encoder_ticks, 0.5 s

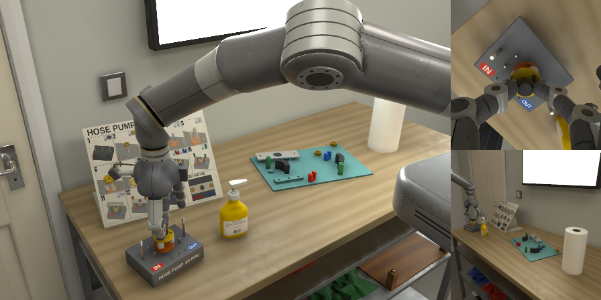R joints -80 66 -49 79 34 70 30, 468 508 937, 0 0 -100, 88 -48 0, 19, tips 0 -23 175, 30 98 175, 0 19 178, -30 95 176. Torso joints 876. Base. Camera -308 716 1535, 80 -38 -46, -44 -90 -1
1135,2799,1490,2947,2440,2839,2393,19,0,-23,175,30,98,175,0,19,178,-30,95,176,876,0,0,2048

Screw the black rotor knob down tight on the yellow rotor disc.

1071,2885,1344,2946,2551,2950,3010,4,0,-13,172,30,95,177,0,1,172,-30,95,176,875,0,0,2048
